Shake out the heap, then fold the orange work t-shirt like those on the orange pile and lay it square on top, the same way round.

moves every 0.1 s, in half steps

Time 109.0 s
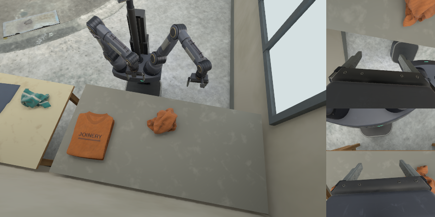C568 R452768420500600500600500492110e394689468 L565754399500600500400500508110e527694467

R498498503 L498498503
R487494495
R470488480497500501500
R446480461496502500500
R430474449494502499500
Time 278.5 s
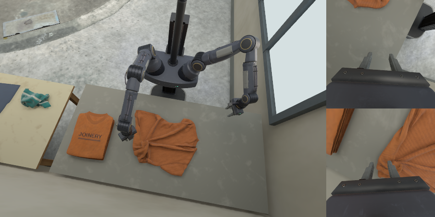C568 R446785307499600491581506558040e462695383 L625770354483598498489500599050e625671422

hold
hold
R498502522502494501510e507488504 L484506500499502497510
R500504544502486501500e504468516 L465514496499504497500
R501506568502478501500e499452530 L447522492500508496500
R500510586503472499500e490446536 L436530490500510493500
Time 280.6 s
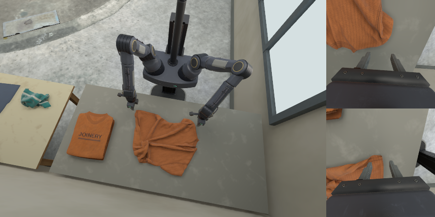C568 R447794373500600500517500599050e452667410 L575795343500600500516500599060e614684387

hold
R499500502
hold
hold
R500500500
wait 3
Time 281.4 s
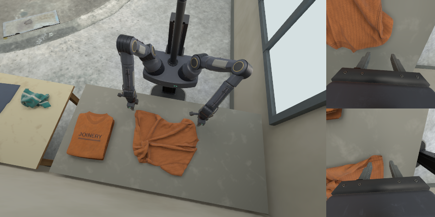C568 R447795373500600500517500599050e452667410 L575795343499600500516500599060e615684387

R506514501 L496512502501500498495
R512532500 L492530502
R520552498 L488550500
R525562496 L488558500
R528568496 L486564504
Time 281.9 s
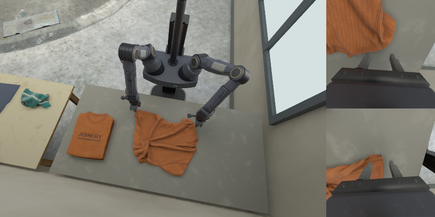C568 R452806372499600500517500599050e454673401 L573805343500600501516499599055e613689381

R526566495 L487562502497500501500
R523554497 L487550502
R514536499 L490532501
R508518502 L495516501
hold
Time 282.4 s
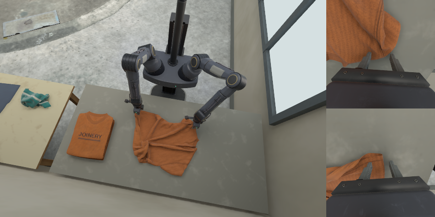C568 R456817371499600500517500599050e457682392 L571815343500600500516500599055e610696375

L501500503
hold
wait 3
R499502502 L499500502
L499502502
R500504500 L499504502
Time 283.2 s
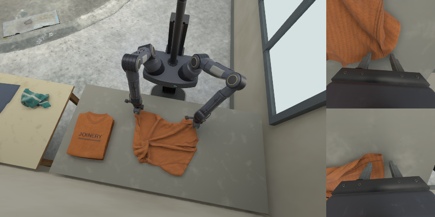C568 R456817371500600500517500599050e457683392 L571816343500600500516500599055e610697375

R500504500 L499504502
R499504502 L499504502
R499502502
R499502502 L501502503
R501502503500500500491 L501502503500500500491
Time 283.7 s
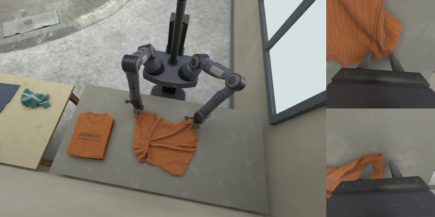C568 R456818371500600500517500599050e457684391 L571817343500600500516500599055e610697374

hold
L499500502
R499500502 L499502502
hold
R499500502 L499502502
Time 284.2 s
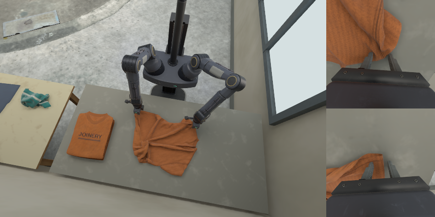C568 R456818371499600500517500599041e457684391 L571818343500600500516500599046e610698374

R499502502 L499504502
L499504502
R501502503500500500492 L500504500500500500490
L500502500
L501504503
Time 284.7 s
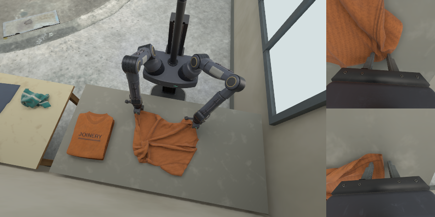C568 R456819371499600500517500599038e457684390 L571819343500600500516500599036e609699373

R499500502
R499500502500500500492 L499504502500500500490
L501504503500500500490
L501502503
R499502502
hold
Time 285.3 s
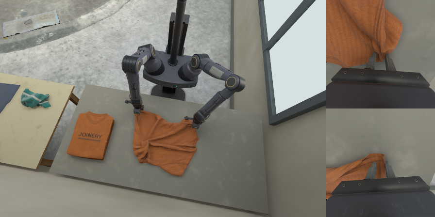C568 R456819371499600500517500599025e457684390 L571819343499600500516500599026e609699373

R499502502
hold
hold
R501504503
L501504503
R499502502
L501502503
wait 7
R501504503
hold
L501504503
R499502502
hold
L501502503
hold
R501504503
hold
hold
R499502502 L501504503
hold
L501502503
hold
R501504503
hold
L501504503
R499502502
hold
L501502503
R501504503
hold
hold
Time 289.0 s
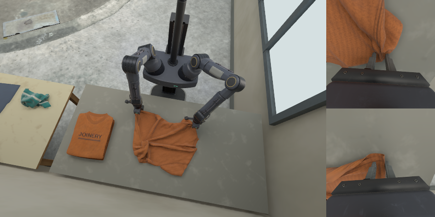C568 R456819371499600500517500599025e457685390 L571819343499600500516500599026e609699373

L501504503
R499502502
hold
L501502503
R501504503
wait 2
R499502502 L501504503
R499502502501500498490 L501504503501500498490
R499504502501500498490 L501502503501500498490
L501502503500500500490
L501504503
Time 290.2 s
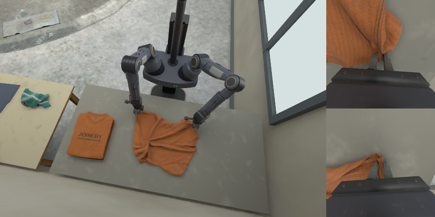C568 R456819370500600500517500599015e456685390 L571819343500600500516500599016e609699373

R501502505
hold
R500504504500500500492 L501502503501500498492
R500504504500500500492 L501502503501500498492
R500504504500500500492 L501504503500500500495
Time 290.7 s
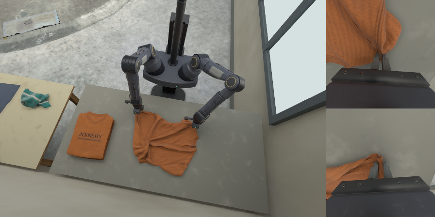C568 R456819371500600500517500599009e457685390 L571819343500600500517500599007e609699373

hold
R501502503
L501502503
R501504503502500501495
hold
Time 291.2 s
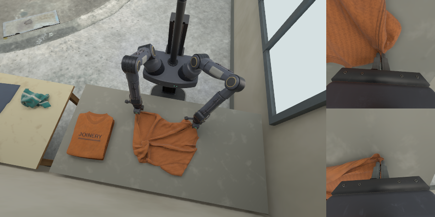C568 R456819371500600500517500599002e457685390 L571819343500600500517500599003e609699373

hold
L501504503
hold
hold
R499502502 L501502503
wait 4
R499480497498500499500 L507480500
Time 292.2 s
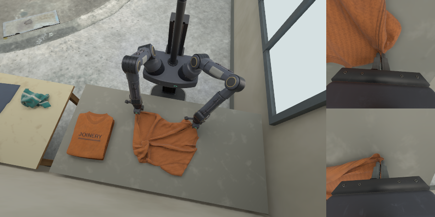C568 R456819371500600500517500599002e457685390 L571819343500600500517500599003e609699373

R499456490 L516456493498498499500
R497426482496498500500 L525426485496498500500
R497408477495498501500 L532408482495500501500
R497400473493500500500 L533398480495500501500
R496400472493500500500 L529398478495500501500
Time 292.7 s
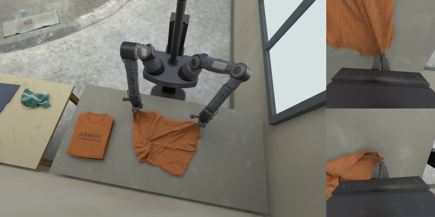C568 R456798365500600495516505599002e456671403 L578798338499600496516504599003e614687384

R495400469495500501500 L524400475495500501500
R497402470495500501500 L522400474493500500500
R496400467492500502500 L519398472490500501500e506464548
R496400467487500502500 L516398472487500502500
R495398465483500501500 L513398470485500502500
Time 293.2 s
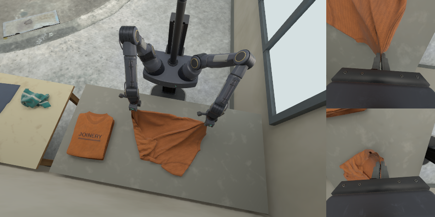C568 R455772356498599487516513598002e456661419 L583772331498599488516513598003e616676397

R495398465482500503500e502474555 L509398468482500503500
R495400462479500504500e503478550 L508400467480500502500
R495402462479500504500e500484547 L509400466480500502500
R495400462479500504500 L507398465479500504500
R494396459479500504500 L507396465479500504500
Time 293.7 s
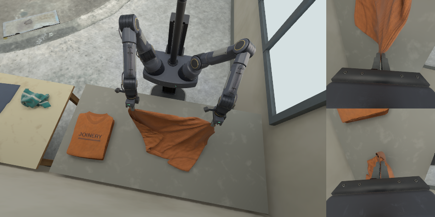C568 R454746346495595470515530594002e455655433 L586746321495595471515530594003e614668409

R496400460480500502500 L507400465479500504500
R494398459480500502500 L508398463479500504500
R496400460479500504500 L505400464479500504500
R495396457479500504500 L506396462479500504500
R494398459479500504500 L505396461477500503500
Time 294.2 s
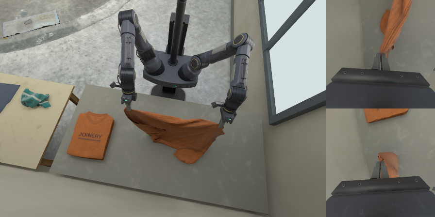C568 R453720335493588454514547587002e454654439 L588720311492588454514547587003e611664414

R494400459479500504500 L503398460479500504500
R495400457479500504500 L501398459479500504500
R494396455479500504500 L502396457479500504500
R494396455479500504500 L502396457477500503500e501510475
R494396455479500504500 L502396457477500503500
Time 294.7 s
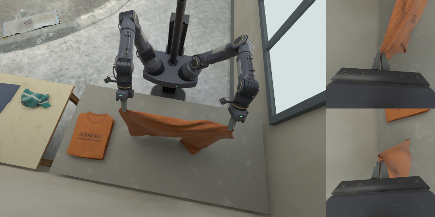C568 R451694323490579439513562578002e455654438 L588694300490579439513562577003e610665411

R494394455477500503500 L500394456477498503500
R493396454477500503500 L499396455479500504500
R493398454479500504500 L499398455479500504500
R495398453479500504500 L500398453479500504500
R495404457479500504500 L499402455480500502500
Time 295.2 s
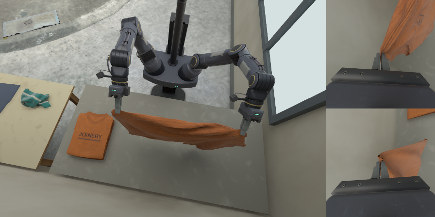C568 R450667311489566426511575565002e458656429 L588668288488567426511575566003e605668400

R493414461482500503500 L498412460480498502500
R494422466485500502500 L497420466482498503500
R496438472487500502500 L497436473485498502500
R497458482489500503500 L498462485490500501500
R497480493 L499482497
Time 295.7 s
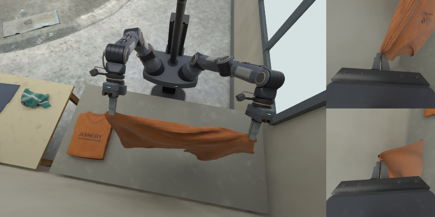C568 R449652303487558419509582557002e462661416 L588653280487557419510582557003e588673384

hold
hold
hold
hold
hold
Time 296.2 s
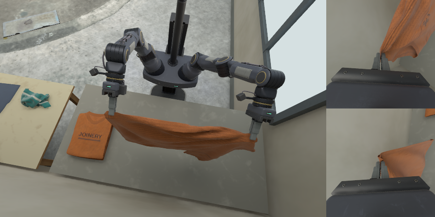C568 R449652303487557419509582557002e462661416 L588653280487557419509582556003e586674383

hold
hold
hold
L500498504
hold
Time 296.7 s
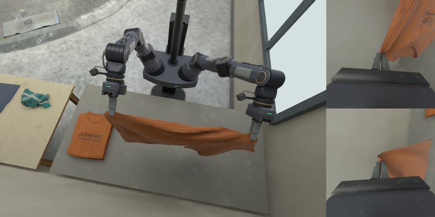C568 R449652303487557419509582557002e462661416 L588653280487557419509582556003e586674383

hold
hold
hold
hold
hold
